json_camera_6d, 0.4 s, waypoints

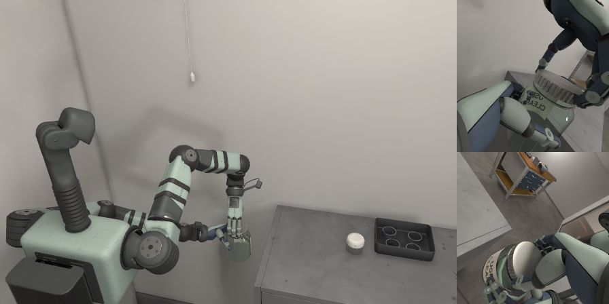R 36 270 1481, 5 85 52, -13 52 -84, 69, tips 12 0 105, 18 81 105, 3 81 105, -10 76 102. L 33 322 1521, 82 46 -33, -54 46 -70, 81, tips 14 13 102, 17 -81 105, 3 -81 105, -10 -80 102. Camera 1142, -5 -85 -53
{"right": {"position": [0.036, 0.270, 1.481], "rotation": [0.991, 0.023, -0.133, -0.125, 0.524, -0.842], "gripper": 0.069, "thumb": [0.012, 0.000, 0.105], "index": [0.018, 0.081, 0.105], "middle": [0.003, 0.081, 0.105], "ring": [-0.010, 0.076, 0.102]}, "left": {"position": [0.033, 0.322, 1.521], "rotation": [0.173, -0.755, -0.632, -0.540, 0.464, -0.702], "gripper": 0.081, "thumb": [0.014, 0.013, 0.102], "index": [0.017, -0.081, 0.105], "middle": [0.003, -0.081, 0.105], "ring": [-0.010, -0.080, 0.102]}}

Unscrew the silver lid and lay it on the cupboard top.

{"right": {"position": [0.035, 0.242, 1.463], "rotation": [0.997, -0.005, -0.079, -0.065, 0.523, -0.850], "gripper": 0.053, "thumb": [0.013, 0.039, 0.100], "index": [0.016, 0.057, 0.105], "middle": [0.005, 0.067, 0.104], "ring": [-0.010, 0.071, 0.102]}, "left": {"position": [0.034, 0.322, 1.519], "rotation": [0.173, -0.755, -0.632, -0.541, 0.463, -0.702], "gripper": 0.067, "thumb": [0.013, -0.013, 0.105], "index": [0.017, -0.054, 0.104], "middle": [0.004, -0.066, 0.104], "ring": [-0.010, -0.073, 0.103]}}
